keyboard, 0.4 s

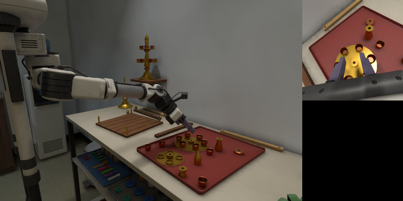R 170 305 780, 71 71 7, 9 0 -100, 37. Base. Camera 387, 0 22 97, 100 1 0

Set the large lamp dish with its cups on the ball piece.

> d5 f33 w4
